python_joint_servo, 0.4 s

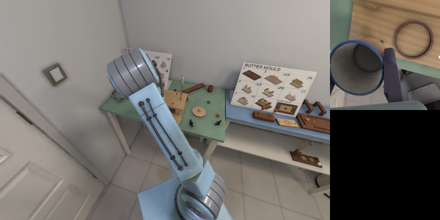R joints -31 36 -39 121 -86 -15 -62, 575 -16 98, 47 -12 -87, -29 -96 -2, 60. Torso joints 537. Base. Head -23 46. Camera 14 153 676, 64 -27 -72, -39 -92 0
arm.servo_j([-0.538, 0.623, -0.679, 2.119, -1.509, -0.259, -1.089])
arm.gripper.move(0.060)
torso.move(0.537)
base.move(0.000, 0.000, 0.000)
head.move(-0.402, 0.801)

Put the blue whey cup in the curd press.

arm.servo_j([-0.512, 0.724, -0.811, 2.183, -1.096, -0.381, -1.401])
arm.gripper.move(0.050)
